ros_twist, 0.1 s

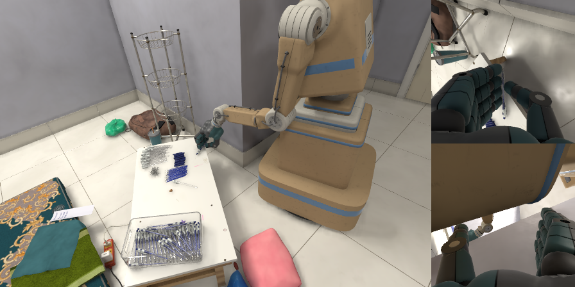R 237 -125 207, 23 83 50, 1 -52 85, 156, tips 0 -96 181, 43 93 184, 14 93 184, -14 93 184, -43 93 184. L 593 173 16, 49 4 -87, -87 -7 -49, 3, tips 0 16 178, 43 -13 183, 14 -13 183, -14 -13 183, -43 -13 183. Camera -122 1029 847, 48 -64 -60, -83 -54 -9

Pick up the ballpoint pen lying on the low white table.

right_twist: {linear: {x: 0.000, y: 0.000, z: 0.000}, angular: {x: 0.00, y: 0.00, z: 0.00}}
right_gripper: {position: 0.156}
right_thumb: {thumb_x: 0.000, thumb_y: 0.000, thumb_z: 0.000}
right_index: {index_x: 0.000, index_y: 0.000, index_z: 0.000}
right_middle: {middle_x: 0.000, middle_y: 0.000, middle_z: 0.000}
right_ring: {ring_x: 0.000, ring_y: 0.000, ring_z: 0.000}
right_little: {little_x: 0.000, little_y: 0.000, little_z: 0.000}
left_twist: {linear: {x: -0.001, y: 0.004, z: 0.042}, angular: {x: 0.00, y: 0.00, z: 0.00}}
left_gripper: {position: 0.000}
left_thumb: {thumb_x: 0.000, thumb_y: 0.000, thumb_z: 0.000}
left_index: {index_x: 0.000, index_y: 0.000, index_z: 0.000}
left_middle: {middle_x: 0.000, middle_y: 0.000, middle_z: 0.000}
left_ring: {ring_x: 0.000, ring_y: 0.000, ring_z: 0.000}
left_little: {little_x: 0.000, little_y: 0.000, little_z: 0.000}
